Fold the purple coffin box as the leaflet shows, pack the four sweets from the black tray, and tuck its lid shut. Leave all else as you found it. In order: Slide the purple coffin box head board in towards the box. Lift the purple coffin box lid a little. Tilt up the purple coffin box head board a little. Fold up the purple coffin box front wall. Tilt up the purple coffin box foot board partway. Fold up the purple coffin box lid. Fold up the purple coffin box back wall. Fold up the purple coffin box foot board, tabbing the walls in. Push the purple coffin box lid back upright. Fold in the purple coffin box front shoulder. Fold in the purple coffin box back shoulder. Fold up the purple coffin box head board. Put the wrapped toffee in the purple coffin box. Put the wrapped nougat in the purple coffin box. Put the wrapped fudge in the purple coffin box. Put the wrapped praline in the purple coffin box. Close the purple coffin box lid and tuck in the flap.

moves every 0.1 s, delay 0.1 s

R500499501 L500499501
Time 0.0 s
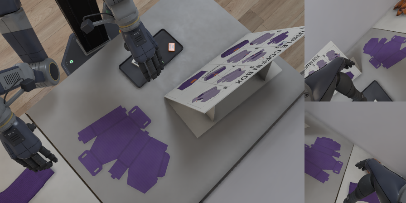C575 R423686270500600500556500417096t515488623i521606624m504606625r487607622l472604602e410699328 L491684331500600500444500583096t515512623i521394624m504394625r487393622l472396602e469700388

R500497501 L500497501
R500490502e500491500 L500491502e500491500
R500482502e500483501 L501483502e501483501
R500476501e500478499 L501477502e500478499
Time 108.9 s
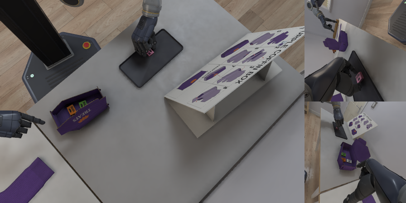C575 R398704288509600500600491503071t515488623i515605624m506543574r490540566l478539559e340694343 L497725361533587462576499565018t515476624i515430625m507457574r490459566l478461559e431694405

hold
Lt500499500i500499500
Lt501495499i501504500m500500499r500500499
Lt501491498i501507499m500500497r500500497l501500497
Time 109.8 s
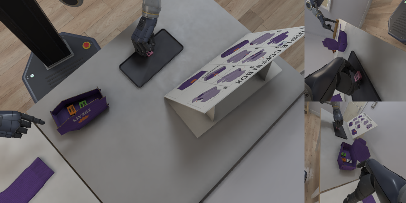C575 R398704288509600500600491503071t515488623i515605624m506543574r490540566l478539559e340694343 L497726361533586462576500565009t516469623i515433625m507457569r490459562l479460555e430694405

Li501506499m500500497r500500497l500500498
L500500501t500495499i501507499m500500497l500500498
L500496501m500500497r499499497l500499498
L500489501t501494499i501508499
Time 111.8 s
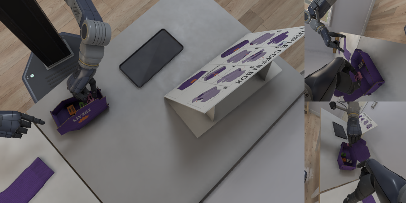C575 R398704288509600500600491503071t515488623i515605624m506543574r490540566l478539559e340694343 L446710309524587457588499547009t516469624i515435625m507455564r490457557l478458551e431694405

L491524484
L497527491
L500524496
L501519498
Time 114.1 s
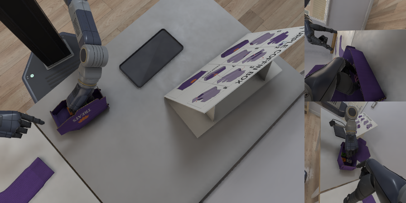C575 R398704288509600500600491503063t515494624i515601625m506543574r490540566l478539559e340694343 L442726301524587456588500547010t515470623i515434625m506457570r490459562l479460556e432694404

Rt500510500i500489500 L499479503t500502501i500497501m500499500r500499500
Rt500509499i500490499 L500472507500500501500m500500502r500500501l500501502
Rt500512500i500489500 L503466512501499503500t500503500m500500503r500500503
Rt500512500i500488500 L510469520503494508500t500504500m500500505r500501505l500501504
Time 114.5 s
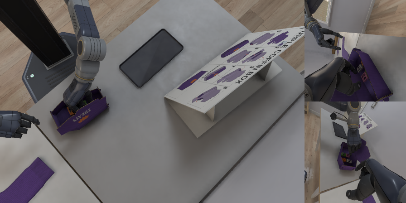C575 R398704288509600500600491503041t515509625i515586625m506543574r490540566l478539559e340694343 L442715303523587456588501547013t515472624i516431626m506457570r490459562l479460556e432694403

Rt500511500i500487500 L520479529505488515500m500500502r500501503l500500502
Rt500509500i500488500 L516490522504491513500m500500502r500500502l500500502
Rt500508500i500488500 L505497508502497505500m500500501
Rt499509500i500489500
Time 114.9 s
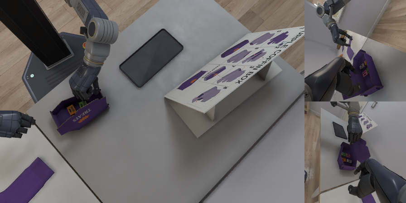C575 R398704288509600500600491503020t515522625i515572625m506543574r490540566l478539559e340694343 L448708312513592463581512557017t515476624i516431626m506457573r491460566l479461559e431694404

Rt500501499i500497499
Rt501515496i502485496m500500498r500500499l501501499
Rt500504500i500498500m500501500r500499500l501500500
Rt501513497i502487497m500500499r500500499l501500499 L500499501
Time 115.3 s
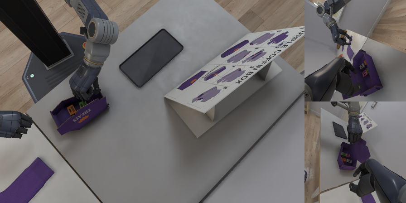C575 R398704288509600500600491503010t515529624i516563624m506543574r490541566l478539559e340694343 L448708312513592463581511557017t515476624i516431626m506457574r491460566l479461559e432694404

Rt502523491i504479490m500500497r500500497l500500498
Rt500501500i500499500m500500501r500500501l500500501 L500499501
Rt499491503i498511504 L502499505501498503500
Rm500500502r500500502l500500502 L506498509502495507500
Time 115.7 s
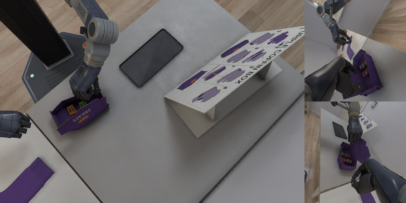C575 R398704288509600500600491503000t516540622i517553622m506544573r490540565l479539559e340694343 L448708313513592463581512558017t515476624i516431626m506457574r491460566l479461559e432694404

L514497517504490513500
L521495525506485519500
L524495529508482525500
L526496528509479529500
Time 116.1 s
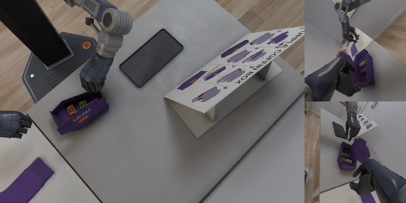C575 R398704288509600500600491503006t515532624i515562626m506544574r490540566l479539560e340694343 L455706321496596471564525572017t515476624i516431626m506457574r491460566l479461559e431694405

L525499520510478531500
L521503510511478531500
L516506500511477531500
L513508493510477531500
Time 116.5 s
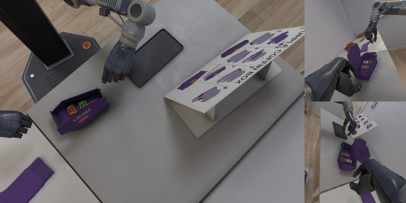C575 R398704288509600500600491503006t515531624i515562626m506544574r490540566l479539560e340694343 L464706329459589478521533592017t515476624i516431626m506457574r491460566l479461559e433694403

L512509490510477531500
L511509490511477531500
L509509491510479528500
L508508493508481524500
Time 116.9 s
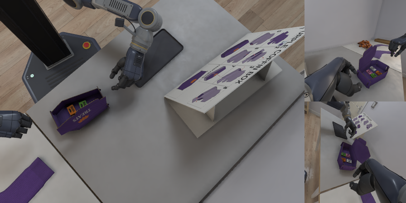C575 R398704288509600500600491503006t515531624i515562626m506544574r490540566l479539560e340694343 L468710324430565471475516595017t515476624i516431626m506457574r491460566l479461559e434694402

L505506495506486517500
L502503497504492510500
L501501499501496505500
hold
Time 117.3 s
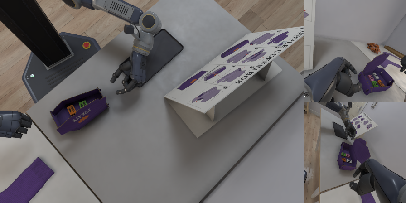C575 R398704288509600500600491503006t515531624i515562626m506544574r490540566l479539560e340694343 L470711321422550462456500590017t515476624i516431626m506457574r491460566l479461559e433694403

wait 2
Lt500503501i500496501m500500503r500500501
Lt500512502i500485502m499498518r500502510l500501503
Lt500525501i501477501m498480540r498493536l501501523
Lt501529499i503475499m496446547r496457554l497480545
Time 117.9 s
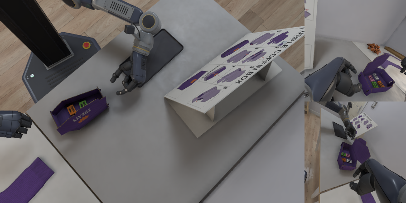C575 R398704288509600500600491503006t515531624i515562626m506544574r490540566l479539560e340694343 L470712321422550461455501590023t515479625i515425627m506457579r491461568l479461560e432694403

Lt501522498i505482498m498447533r495439544l493444542
Li504487497r498446520l491440522
Lt500507498i503492498m501485500r501470502l496454499
Lm501489499r502486498l500483495
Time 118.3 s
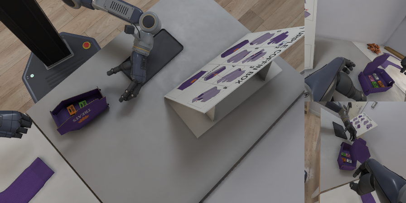C575 R398704288509600500600491503006t515531624i515562626m506544574r490540566l479539560e340694343 L470712321422550461456501590091t516508624i520399626m503405626r486407623l473416609e432694403

Ll501494497
Ll500496498
hold
hold
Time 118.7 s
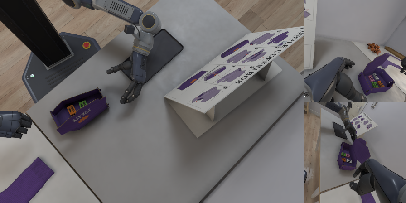C575 R398704288509600500600491503006t515531624i515562626m506544574r490540566l479539560e340694343 L470712321422550461455501590096t515512623i521394624m504394625r488394622l473399604e432694403

hold
hold
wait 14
R504497504499501500500 L495501499
R510493508497503501500 L490504496
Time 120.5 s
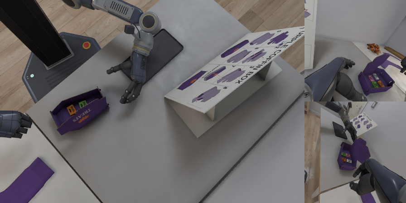C575 R398704288509600500600491503006t515531624i515562626m506544574r490540566l479539560e340694343 L470712321422550461455501590096t515512623i521394624m504394625r488394621l472395602e432694403

R519487514494506503500 L483508493501500500500
R529481520491508504500 L477511490
R536477525488509504500 L475511488
R540475527487511504500 L475510488
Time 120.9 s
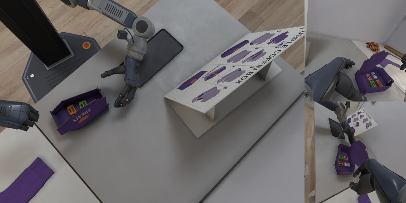C575 R407699293504600491600495495006t515531624i515562626m506544574r490540566l479539560e340694344 L463715318422550462456500590096t515512623i521394624m504394625r488394621l472395602e429694405

R542475527487512504500 L477508488
R543476524488514503500 L481506489
R542480515489518499500 L484505492
R542484507490521495500 L487504494
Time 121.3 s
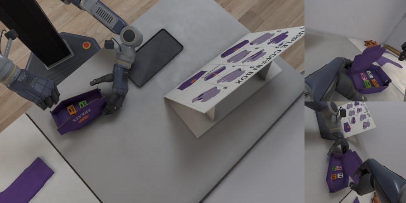C575 R425688304495596472597499478006t515531624i515562626m506544574r490540566l479539560e349692335 L453719312422550462456500590096t515512623i521394624m504394625r488394621l472395602e425694408

R541487499491524491500 L491502496
R539490492492527488500 L494501497
R534495491494525489500 L497500499
R528500492495519491500 Lt500494501i500504501m500505500r500505500l500503502
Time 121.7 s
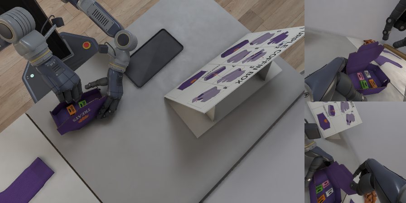C575 R444682303493592461582483445006t515531624i515562626m506544574r490540566l479539560e365687329 L449720310422550462456500590096t515512623i521394624m504394625r488394621l472395602e424694409

R515505495497511494500
R503508499 Li500505501m500505500r500505500l500503502
R498505500 Lm500503500l501503501
Li500502500
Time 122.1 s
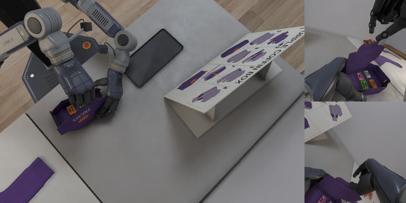C575 R452684301493591458568474432006t515531624i515562626m506544574r490540566l479539560e371684329 L449720310422550462456500590093t516506624i521399625m504398625r488398621l472398604e424694409

R499500500
Ll500502501
Lt500494500i500504500m500505500r500505500l500513504
Lt500493500i500505500l500517505
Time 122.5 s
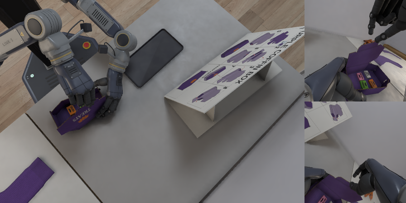C575 R452684301494591458568474432006t515531624i515562626m506544574r490540566l479539560e370684329 L449720310422550462456500590090t515506624i521401625m504400625r488399621l472402605e424694409

Lt500493500i500505500m500505500r500505500l500514503
Lt499498500i500505500m500505500r500505500l500504501
Li500505500m500505500r500505500
Li501500500m500505500r500505500
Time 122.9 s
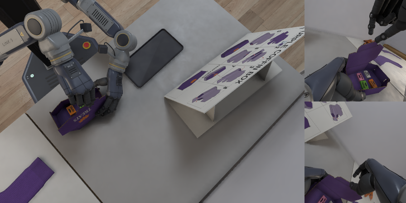C575 R452684301494591458568474432006t515531624i515562626m506544574r490540566l479539560e370684329 L449720310422550462456500590079t516501624i521407625m504407625r488406621l472414609e424694409

Li500499500m500505500r499505500
Lm500505500r499505500
Lt500495501i500502500m499500500l501498500
Lt500490501i500504500m500501500r500502500
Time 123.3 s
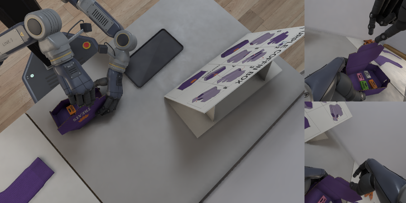C575 R452684301494591458568474432006t515531624i515562626m506544574r490540566l479539560e370684329 L449720310423550462455500590078t515502624i521407625m504411625r487413621l472414609e424694409

Lt500487501i500506500
Lm500503500l500502501
L499501500t500489501r500502500
Lt500490501
hold
L498500501
hold
R498500500
R497503500499499500500
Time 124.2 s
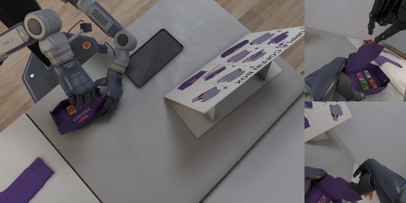C575 R452684301494591458568474432006t515531624i515562626m506544574r490540566l479539560e370684329 L449720310423550462455500590076t516500624i521408625m504410625r487414621l472412609e424694409

R497507500499498500500
R496510499499498499500
R495512498
R496510499499499499500
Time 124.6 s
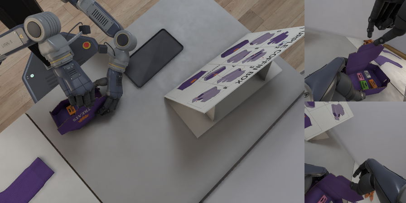C575 R451687300495590457570473434006t515531624i515562626m506544574r490540566l479539560e367686330 L449720310423550462456500590076t516500624i521408625m504410625r487414621l472412609e424694409

R497507499t500505500i501495500
hold
Rt500505500i501494500
Rt500505500i500494500
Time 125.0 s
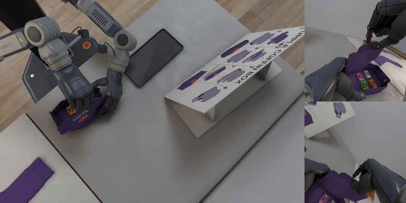C575 R450691300496590456570471435002t515535624i516559626m506544574r490540566l479539560e364687331 L449720310423550462455500590076t516500624i521408625m504410625r487414621l472412609e424694409

Rt500504500i500494500
Rt500504500i501495499 L499500500
Rt500505500 Lt498490501m501503500l499502501
R499500501499499499500t500504498i501495498l500500499
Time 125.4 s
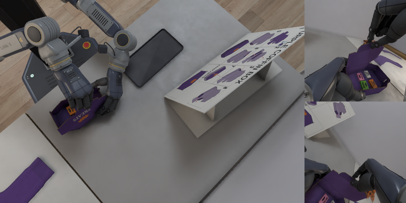C575 R450691300496590456570471435000t515539625i516553626m506544574r490540566l479539560e364687331 L449720310423550462456500590076t516500624i521408625m504410625r487414621l472412609e424694409

R499500501497498497500t500508497i501491497m500500497r500500497l500500497
R498500501494497494500t501508496i502489496l501500497 Ll500501500
R497500501491495492500t501508497m500500497r500500497
R497501500488493490500m500500497r500500497l501501497
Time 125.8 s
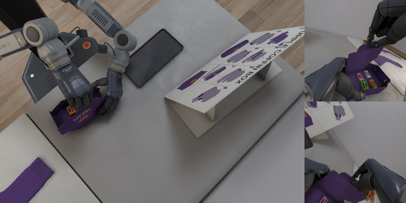C575 R450691300501588452570465438000t515540624i517552626m506544572r490540564l478539557e360689332 L449720310423550462455500590076t516501624i521408625m505410625r487414621l472411609e424694409

R498501500487492488500i501492497m500500497
R498502500487491487500m500500497r500500497
R498503499487491487500m500500497r500500497l500500498
R498504498487491488500
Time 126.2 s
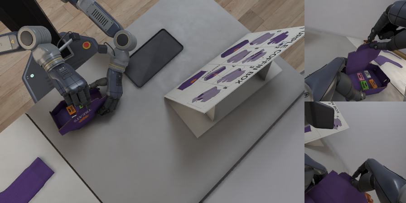C575 R450691299522575438569443455000t516539624i517553626m506544568r490540561l479540555e346693340 L449720310423550462455500590076t516500624i521408625m505410625r487414621l472411609e424694409

R499505496489491489500i501490497m500500497r500501497l500500498
R497507497492493491500
R495510498496495495500t501507498m500500497l500501498
R495511498500498499500
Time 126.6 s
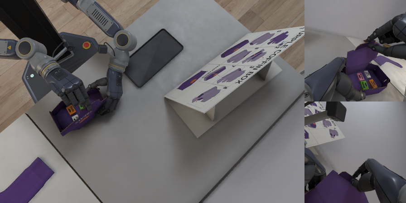C575 R450692298542559431563426474000t515541624i517555627m507544565r490541558l479540552e335694349 L449720310423550462455500590076t516500624i521408625m505410625r487414621l472411609e424694409

R495511498502501502500t501504499m500501498r499501499l500501499
R496510498503503503500
R497509497503503504500r499501499l500501500
R498508497t501502499i502486495r500502499
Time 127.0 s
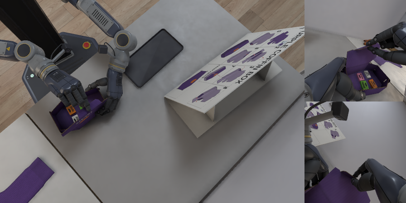C575 R449695299542560432563427474000t515543623i516556627m507545563r490542556l478541551e333694351 L449720310422550462456499590076t516500624i521408625m505410625r487414621l472411609e424694409

R498506498502502502500
R498506498t501504499
Rt501504499i501490497
Rt500502499i500497499
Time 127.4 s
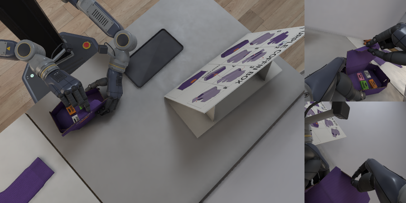C575 R449695298540562433564428473000t515540624i516555626m507545563r490543556l478542551e334694350 L449720310422550462456499590076t516500624i521408625m505410625r487414621l473411609e424694409

R497505499t500500499i500501500r500499500 Li500504501m499502500r501501500l499502501
R496504500500501501500t500498500i500502500
R496503501t500496500i500502499
R495501502t500495500i500502499 Ll499500500
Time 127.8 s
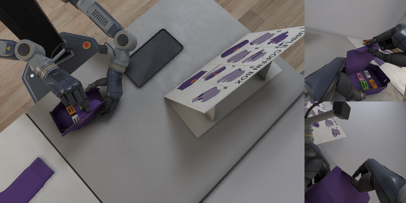C575 R448696299540562432564429473000t515540623i515560627m507545563r490543556l478542551e333694351 L449720310422550462456499590076t516501624i521408625m504410625r488414621l472411609e424694409

R495499504501503501500t500487501i499509498m500499505r500499504l501498502
R494497506504506504500i499510498m500499504l500499503
R494494508508507508500t500491501i500509498m500499508r500499507l501498506
R497491508511508511500t500496500i500502499r500499505l500499503
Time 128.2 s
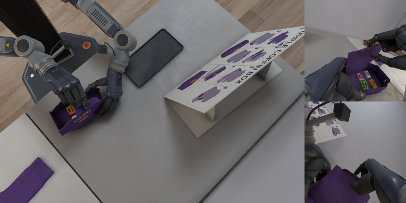C575 R446695301535565432565431468011t515530624i515568625m507544566r490541559l478540553e333694350 L449720310423550462455500590076t516500624i521408625m504410625r488414621l472410609e424694409

R500490507514509514500i500498501m500500506r500499505l501498503
R504488503517510517500i500497501m500500504l500499503
R507487500520511519500r500500502
R509489498521511519500
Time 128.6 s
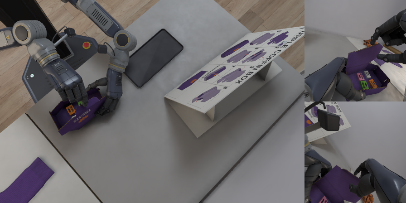C575 R445692303512582445571454447016t515526624i515570626m507543573r490540565l479539557e349692338 L449720310423550462455500590076t516500624i521408625m504410625r488414621l472410609e424694409

R509492496520510518500i500499500r500500501
R508497492518509516500
R507503489515507513500
R502508492511506510500
